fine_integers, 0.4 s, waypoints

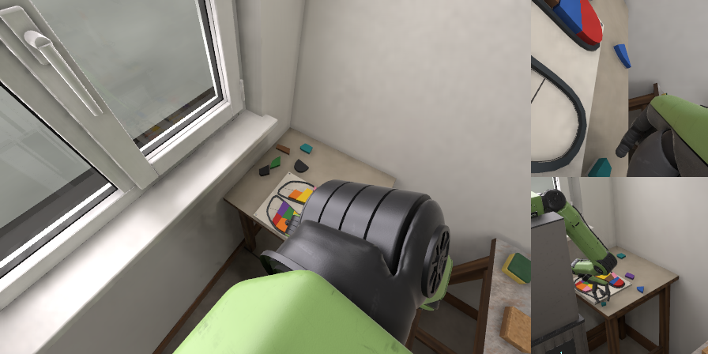R 50 -355 34, -49 19 -85, -39 -92 1, 22, tips 15 21 124, 15 73 126, 7 44 74, -10 40 66. Base. Head -49 56. Camera 97 -55 808, 37 -43 -82, -75 -66 0
5045,-35507,3438,-28790,5863,8136,2249,1513,2076,12432,1541,7285,12578,660,4365,7410,-1002,4035,6580,0,0,0,-8506,9689

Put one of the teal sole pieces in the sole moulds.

4800,-35469,2036,-28841,5825,8148,2255,1508,2053,12433,1534,7203,12573,657,4367,7355,-1000,4038,6509,3,0,1,-8439,9693
